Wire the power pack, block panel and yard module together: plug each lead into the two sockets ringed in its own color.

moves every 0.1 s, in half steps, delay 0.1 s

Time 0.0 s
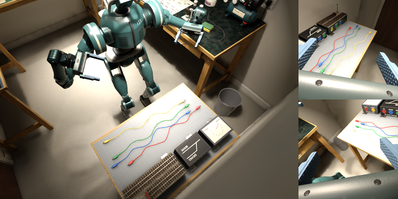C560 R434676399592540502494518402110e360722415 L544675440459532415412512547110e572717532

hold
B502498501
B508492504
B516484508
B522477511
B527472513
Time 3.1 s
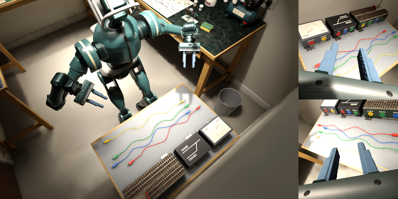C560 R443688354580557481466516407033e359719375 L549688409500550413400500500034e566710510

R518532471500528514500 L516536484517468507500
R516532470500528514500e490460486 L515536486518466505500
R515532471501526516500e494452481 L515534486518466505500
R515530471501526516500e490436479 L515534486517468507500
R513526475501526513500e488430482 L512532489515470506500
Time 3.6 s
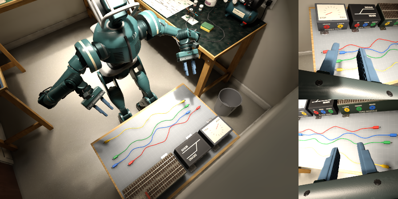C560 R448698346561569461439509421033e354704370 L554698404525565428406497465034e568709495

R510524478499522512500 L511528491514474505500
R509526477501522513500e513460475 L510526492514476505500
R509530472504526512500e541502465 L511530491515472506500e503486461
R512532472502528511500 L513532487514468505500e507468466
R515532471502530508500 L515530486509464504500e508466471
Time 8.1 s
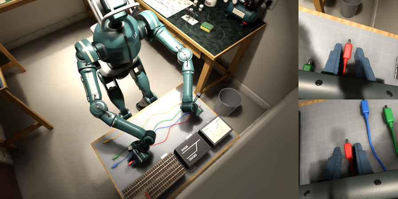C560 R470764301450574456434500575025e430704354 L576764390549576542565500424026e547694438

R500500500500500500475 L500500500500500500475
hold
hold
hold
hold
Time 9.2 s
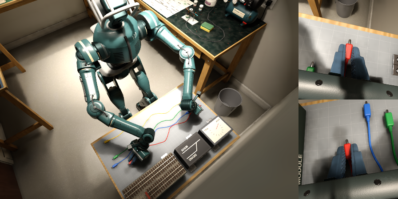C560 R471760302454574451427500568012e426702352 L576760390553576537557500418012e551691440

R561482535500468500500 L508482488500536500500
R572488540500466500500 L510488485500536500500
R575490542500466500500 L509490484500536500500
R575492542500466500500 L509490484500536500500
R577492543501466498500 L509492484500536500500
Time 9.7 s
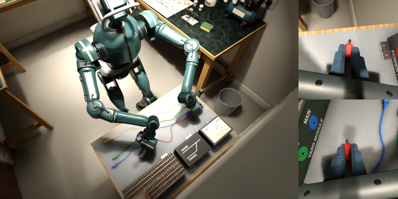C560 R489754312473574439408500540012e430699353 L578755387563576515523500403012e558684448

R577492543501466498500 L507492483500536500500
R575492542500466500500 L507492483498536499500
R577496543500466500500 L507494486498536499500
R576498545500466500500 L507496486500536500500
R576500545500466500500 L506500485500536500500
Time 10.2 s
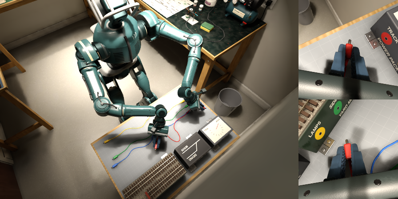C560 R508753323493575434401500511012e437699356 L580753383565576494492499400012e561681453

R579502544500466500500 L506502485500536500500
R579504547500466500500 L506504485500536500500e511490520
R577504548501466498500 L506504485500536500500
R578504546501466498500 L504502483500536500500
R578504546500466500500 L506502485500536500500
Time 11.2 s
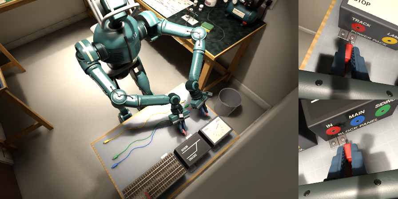C560 R549755347534574442414500449012e456700368 L583755374546576454430500429012e568680465

R512506489501486498500 L509506487500516500500
R503504495500492500500 L503502492
R501502498
hold
hold
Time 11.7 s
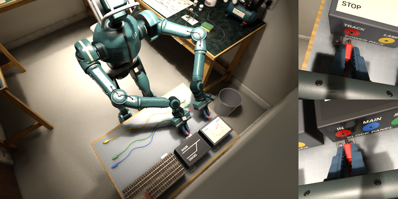C560 R553756345541574448421500438012e456700368 L585756370540576449421500438012e568680465

hold
hold
R503498499 L503502495
R506496499 L504504491
R508498498 L505504489
R509498494 L507500490
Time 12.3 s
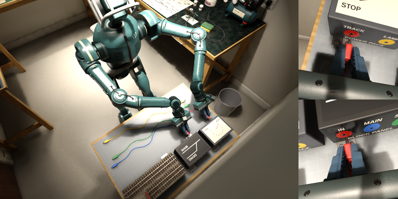C560 R553756345541575448421500438012e456700369 L585757369540576449421500438012e567680464

R510500490 L508500488
R511500488 L509500487
R510500485 L512500486
R510498485 L513500485
R515498479 L515498481
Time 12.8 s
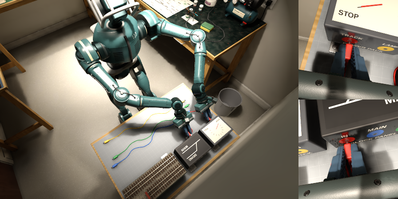C560 R556756343541575448421500438012e459700371 L587757366539577449421500438012e566681461

R517498475 L517498478
R515498479
R511498484
R504498491 L506498492
R498498499 L499498502
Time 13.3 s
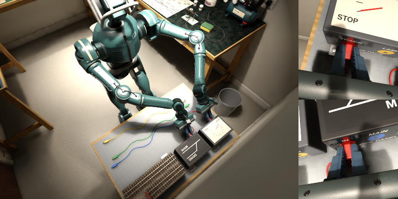C560 R557756342540576449421500439012e461700373 L588757365539577450421500438012e565682460

R497498501 L499498502
L499498502
hold
hold
R497498501500502500510 L499498502500500500510
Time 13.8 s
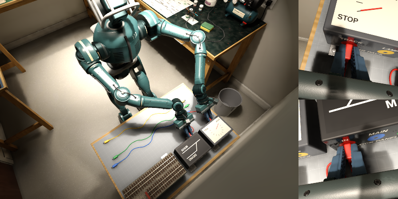C560 R557756342541575448421501438012e460700372 L588757365540576449421500438012e566682461

R497498501500502500509 L499498502500500500509
hold
hold
R501496503500500500512 L499496502500500500511
R497486505 L497486505
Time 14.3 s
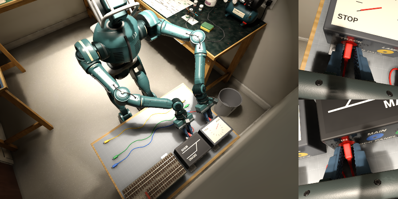C560 R556756342541575448421501439021e459700372 L588757365540576449421500438021e566681461

R487476505 L492476509
R472468505500504500500 L484468513500496500500e504470512
R450468492500514500500 L477468513500488500500
R425478475500522500500e453480456 L472478512500478500500
R411488461500526500500e446486456 L470490509500474500500
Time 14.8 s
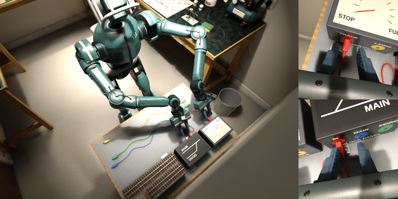C560 R545748340536574444415501447033e451695363 L583749369544576453427499431033e566676462

R404496456502530501500 L469494506500472500500
R401498454502532501500 L468496507500472500500
R398498454500532500500 L467496509500472500500
R398498454500530500500 L467496509502470501500
R400496455502530501500 L467496506502470501500
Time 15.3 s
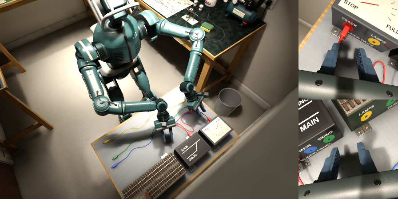C560 R521747329521575437405501470033e437695355 L575748371554576464446499416033e564675457

R398496454501532503500 L467496506501470498500
R400496455499532502500 L467496509501472498500
R400496455500530500500e438490484 L467496509500472500500
R401496457502530501500 L468496507500470500500
R405496459502532501500 L468498507500470500500
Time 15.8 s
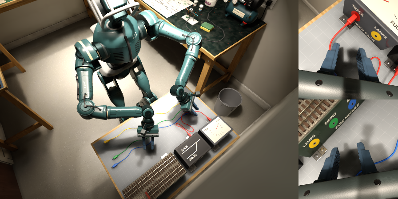C560 R490746315499575434400501502033e415693348 L565746373563576483474500403033e557676447

R414500466500534500500 L471500507500470500500
R427502472500534500500 L475502507500468500500
R441504477500534500500 L480504508500466500500
R447504478500536500500 L483506508500466500500
R449506482502536501500 L483506508500466500500
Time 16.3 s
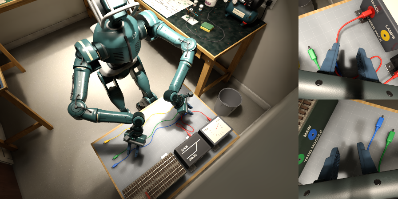C560 R472746308480575437405501531033e408694348 L559747375566576501502500400033e551679440

R449506482502536501500 L483506508500466500500
R449506482500536500500 L483506508500466500500
R450506485500538500500 L483506508500466500500
R452506484500536500500 L483508508502466501500
R460512487500534500500 L485512507500466500500
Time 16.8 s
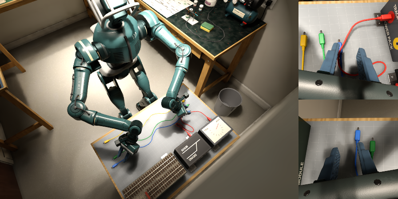C560 R458748303460576449422500562033e407695348 L554748377562575523535500406033e543683433

R470522494500534500500 L488520507500468500500
R482524498501528503500 L492524504500474500500
R493520500501520503500 L496522502500482500500
R499512502500512500500 L499514502500490500500
hold
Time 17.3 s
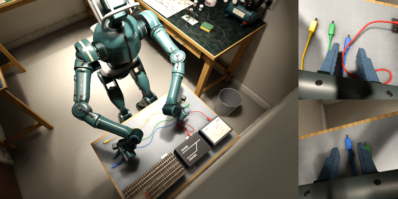C560 R453753301447575461440499580033e411698349 L552754378554575537556500417033e536689428

hold
hold
R498504499500498500492 L513502506500500500489
R496510495 L528506516
R495514494500496500500 L546512529
R493518493 L557518537498500499500
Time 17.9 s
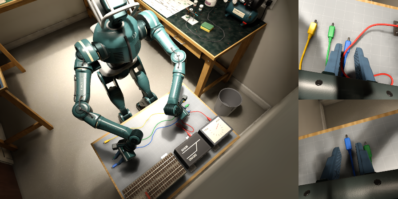C560 R452754301447576461440500580025e412699349 L555755380554575538557500418022e538690430

R491520492498496499500 L550522534
R491518492 L533526523
R490518493 L515528510
R490518493 L500526500
R490516493 L488518492
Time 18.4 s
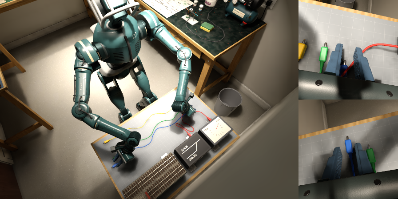C560 R450759299449576459438500578025e410701349 L565761387554575537557499418022e546692436

R492514494 L482508488
R495510497 L477502484
R497506498 L477502484
R498506496 L477502484
R497506498 L480502486
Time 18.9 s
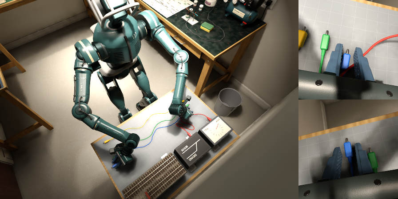C560 R448763297449576459438500578025e409702350 L560763383554575537557499418022e540695432

R498504499 L485502490
L492500494
R500502500
hold
R500500500500500500475 L500500500500500500478
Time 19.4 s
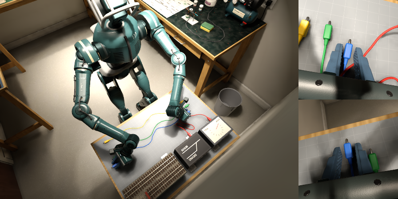C560 R448764297449576459438500578025e409702350 L557764382554575537557500418022e538695431

hold
hold
hold
hold
hold
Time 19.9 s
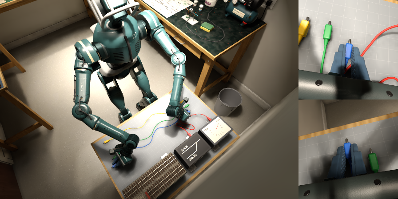C560 R448764297449576459438500578012e409702350 L557764382554575537557500418012e538695431

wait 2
R500492500500494500500 L500492500500504500500
R500482500500488500500 L500484500500510500500
R504470501500480500500 L498474496500520500500
R509464501500472500500e468472493 L493468488500528500500
R517472500500468500500 L490472479500532500500
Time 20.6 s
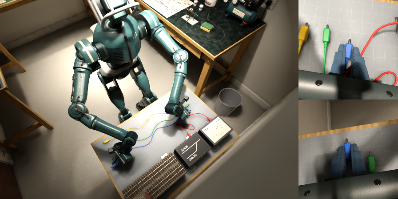C560 R449758297456576452427501568012e404698349 L557759380559575529545499411012e542690433

R526482498502466501500 L487482469500534500500
R528490498502464501500 L486490464500534500500
R531490497500464500500 L484490460500534500500e491480492
R533490498498466499500 L481490460500534500500
R533492498500466500500 L481492460500534500500
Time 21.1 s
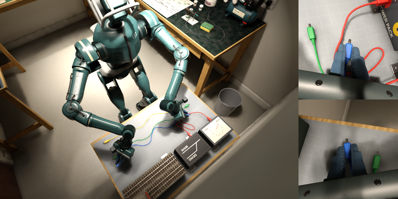C560 R457754297474575440409500540012e400695348 L552755371565575509513500401012e541685431

R533494498500464500500 L486492461500534500500
R533492498501464498500 L484492460500534500500
R532494500501466498500 L481494460498534499500
R533496501500466500500 L481496460498534499500
R533500501500464500500 L481500460500536500500
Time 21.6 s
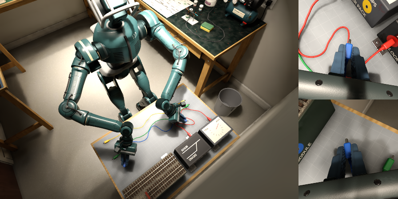C560 R465753297493576435401500511012e397694348 L548753361565575489484500401012e540684431

R533502501500464500500 L481502460500536500500
R532504500500466500500 L479504459500534500500
R533504501500464500500 L479504459500534500500
R532504503500464500500 L480504462500534500500
R532504503500466500500 L480504462500534500500
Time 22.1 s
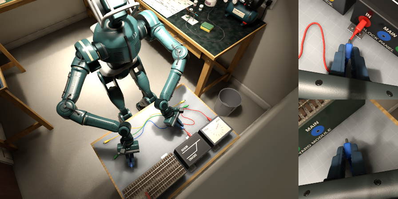C560 R474753297515576437403500477012e394694349 L543754350558575469453500412012e539683430

R533504501500466500500 L482504463499534502500
R533506498500464500500e498492499 L486506461497534501500
R528508490501466498500 L496508463498532499500
R525508485501470498500 L504510469500530500500
R519508486500478500500 L509508477500522500500
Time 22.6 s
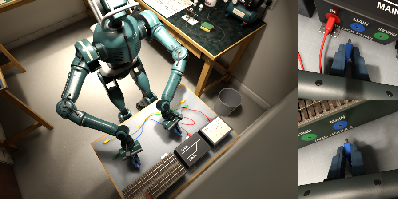C560 R483755296536576446417501445012e394693348 L540756338544575451425500433012e540685430

R512506489498486499500 L507506486500514500500
R506502495498492499500
hold
hold
hold
R503502492 L505498493
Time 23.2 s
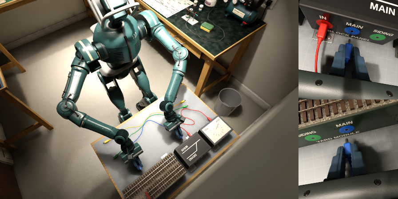C560 R485756294540575448421500439012e394693348 L540757337541575448421500438012e540686431

R506502485 L508496488
R507502486 L508498488
R505502489 L507500490
R506500487 L508500488
R509500487 L511500488
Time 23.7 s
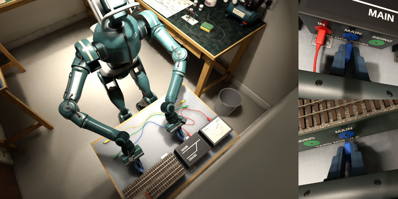C560 R487757291540575448421500439012e398694348 L542757334541575448422500438012e538687430

R512498486 L512500486
R513498485 L512500486
R515498479 L515498481
R516500477 L520498478
R515500479 L516498480
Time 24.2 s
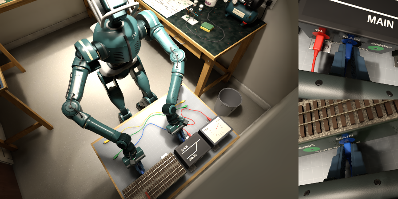C560 R488756289540576449421500439012e401694348 L544757332540576449422500438012e536689428

R511500483 L514498483
R505500493 L507498493
R499500502 L500498500
R499500502 L499498502
R499500502
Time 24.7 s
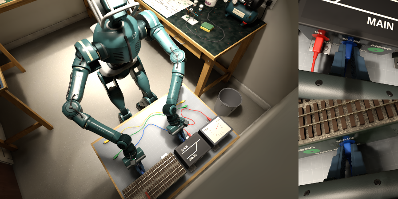C560 R489757288540576448421500439012e400694348 L544757331540576449421500438012e537688429

hold
hold
hold
R499500502502500501510 L500498500500500500510
R499500502502500501509 L500498500500500500509
hold
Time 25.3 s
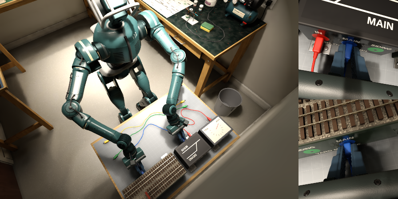C560 R489757289540576448421500439013e400694348 L544757331540576448421500438017e537688429

hold
R500498500500502500512 L502500501500500500512
R496490502500504500500 L499492504500496500500
R493480507500508500500 L496482509500492500500
R484470513500516500500 L493470522500484500500
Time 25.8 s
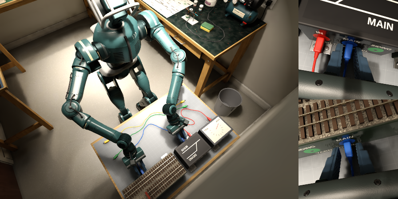C560 R488756289539576448420500440033e400694348 L544756332541576449422500437021e537688429

R478466521500524500500e484480499 L493466534500476500500e509464504
R470470523500532500500 L497470547500470500500
R464482524500536500500 L503482556500468500500
R463488523500538500500 L507490561500466500500
R461490524502538501500 L508492563502464501500
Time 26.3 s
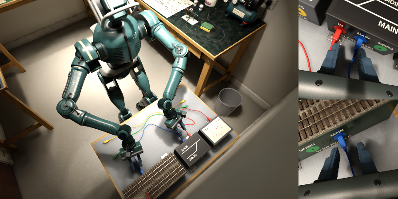C560 R481748294525576440408500461033e396690348 L543748342552575459438499421033e540680431

R461492524502536501500 L508492563502464501500
R462494527501536498500 L506492562500464500500
R462496527500538500500 L505496564500464500500
R460498526502538501500 L506498565502464501500
R462502527502538501500 L506502565502464501500
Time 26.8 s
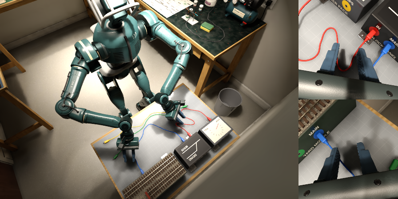C560 R470746301503576435400501496033e394691348 L545746360562575478468499405033e544677434

R462506527502538501500e506498499 L505506564502466501500
R461508529502536501500 L504508566502466501500
R461506529500536500500 L505508564500464500500e512502511
R461508529500538500500 L505510564500464500500e512502511
R464510528502538501500 L503510563503464499500
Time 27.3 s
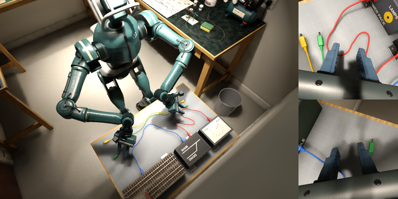C560 R459747309480576439405500531033e395691348 L547747378565576500502499400033e548677437

R470518523502536501500 L503518553502466501500
R478526519500534500500 L501526537502468501500
R486524510500526500500 L500524522500476500500
R495520504500516500500 L499520509500486500500
L499510502500494500500
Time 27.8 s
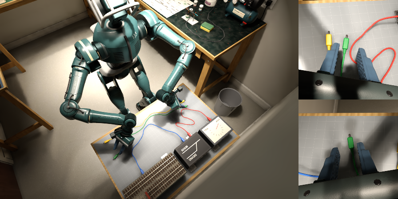C560 R452752314462577448420500560033e398695348 L547752390562576520531500405033e549682438

hold
R500500500
hold
R498502499500500500492 L501502498500500500489
R496508495 L506508502
R492518490500498500500 L511516505502500501500
